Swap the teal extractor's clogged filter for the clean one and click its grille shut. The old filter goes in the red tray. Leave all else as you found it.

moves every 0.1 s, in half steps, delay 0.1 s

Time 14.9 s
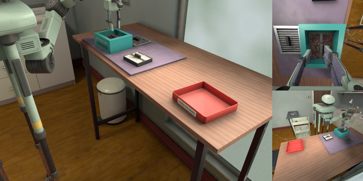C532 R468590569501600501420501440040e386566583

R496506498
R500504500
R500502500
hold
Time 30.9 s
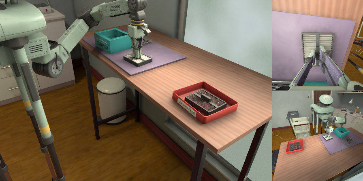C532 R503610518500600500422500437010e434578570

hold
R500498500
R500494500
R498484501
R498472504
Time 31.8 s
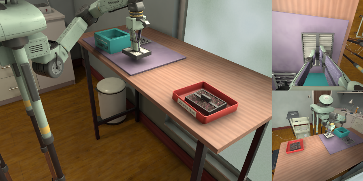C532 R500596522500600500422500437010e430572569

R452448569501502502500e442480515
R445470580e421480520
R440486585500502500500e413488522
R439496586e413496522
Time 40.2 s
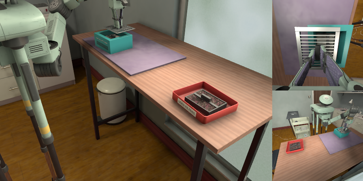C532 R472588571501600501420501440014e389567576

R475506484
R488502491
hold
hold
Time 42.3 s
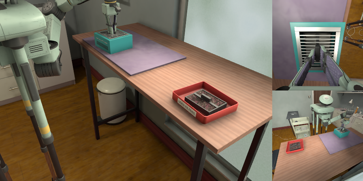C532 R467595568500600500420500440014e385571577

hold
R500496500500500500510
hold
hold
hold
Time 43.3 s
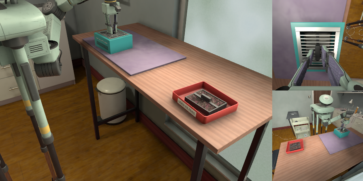C532 R467593568500600500420500440028e385570577

R507466492
R519470477
R535482457
R548492438
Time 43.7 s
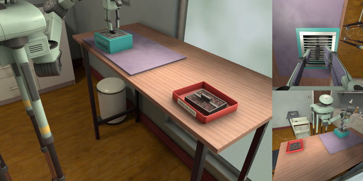C532 R471587563500600500420500440040e391566574

R556492429e563488489
R557492426e574498492
R552492433e571502491
R540494449e557500490
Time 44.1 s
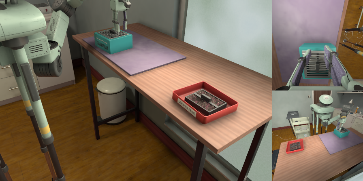C532 R483585547500600500420500440040e405564572

R527496466e535500493
R514500480e520502498
R505500493
hold
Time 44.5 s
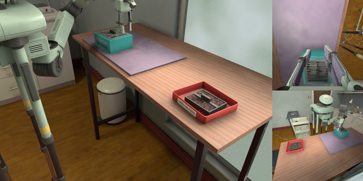C532 R487585542500600500420500440040e411564571

hold
hold
hold
hold
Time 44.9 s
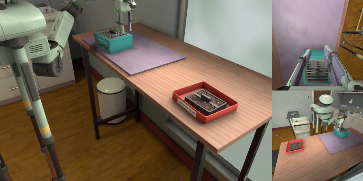C532 R487585543500600500420500440040e411564571

hold
hold
hold
hold
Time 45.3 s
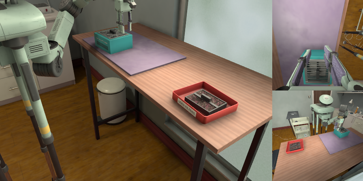C532 R487585543500600500420500440040e411564571

done
